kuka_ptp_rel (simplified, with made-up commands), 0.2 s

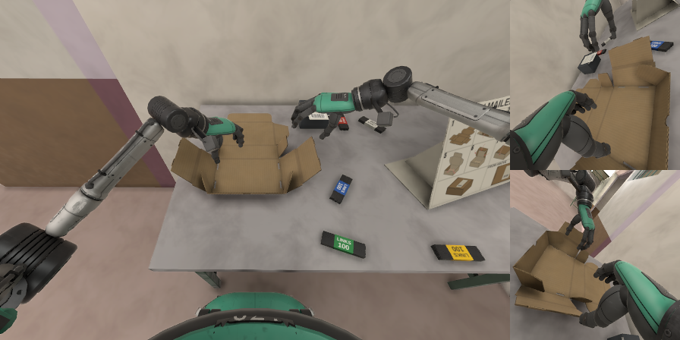R joints 79 54 -80 82 128 -50 -67, 568 -162 952, 14 27 -95, 25 92 30, 77, tips 15 3 125, 21 93 126, 4 96 125, -12 96 121, -27 93 108. L joints 39 33 -36 108 47 -70 -2, 519 79 911, 9 -4 -100, -71 70 -9, 76, tips 15 -3 125, 21 -90 125, 4 -96 125, -12 -97 122, -28 -97 106. Torso joints 271. Base. Head 0 46. Camera 121 0 1318, 62 0 -78, 0 -100 0

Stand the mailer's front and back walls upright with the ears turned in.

R: PTP_REL {A1 -0.32, A2 -4.28, A3 1.26, A4 -4.69, A5 -0.69, A6 -3.42, A7 -7.92}
R: GRIP(59.3)
R: SET_thumb({thumb_x 0.1, thumb_y 6.5, thumb_z 0.4})
R: SET_index({index_x -0.1, index_y -7.7, index_z 0.3})
R: SET_middle({middle_x 0.0, middle_y -8.1, middle_z 0.1})
R: SET_ring({ring_x 0.0, ring_y -8.0, ring_z 0.0})
R: SET_little({little_x 0.1, little_y -7.7, little_z 0.4})
L: PTP_REL {A1 -6.91, A2 1.52, A3 0.40, A4 9.08, A5 -11.17, A6 1.29, A7 11.54}
L: GRIP(56.9)
L: SET_thumb({thumb_x 0.1, thumb_y -6.8, thumb_z 0.3})
L: SET_index({index_x 0.0, index_y 8.3, index_z 0.2})
L: SET_middle({middle_x 0.0, middle_y 8.1, middle_z 0.0})
L: SET_ring({ring_x 0.0, ring_y 8.2, ring_z 0.0})
L: SET_little({little_x 0.4, little_y 4.6, little_z 1.6})
